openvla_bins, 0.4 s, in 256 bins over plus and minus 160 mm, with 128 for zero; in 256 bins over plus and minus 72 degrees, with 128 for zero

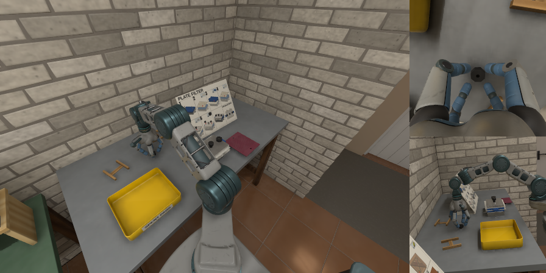R -302 83 915, 0 75 66, -36 -62 70, 47, tips 0 -33 158, 33 0 157, 0 33 157, -34 0 158. Base. Camera 705, 0 -75 -66

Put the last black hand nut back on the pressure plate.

128 134 133 128 128 128 74 128 128 128 128 128 128 128 128 128 128 128 128 128 128 128
